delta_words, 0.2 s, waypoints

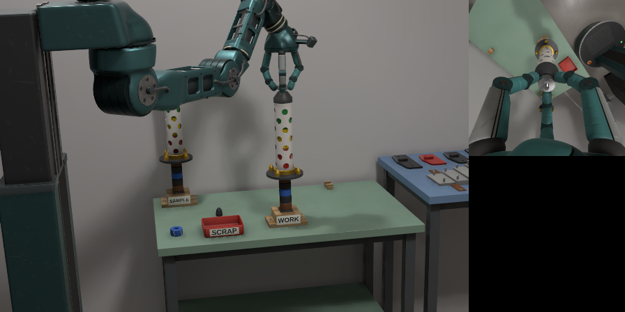R 116 326 1908, 0 100 0, -89 0 -46, 31, tips 0 -24 153, 20 12 153, -21 12 153. Base. Camera 721, -1 26 96, 100 4 0

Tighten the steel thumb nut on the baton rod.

R right 0 ccw 13 close 9t500505498i494497497m506497497 B500500500
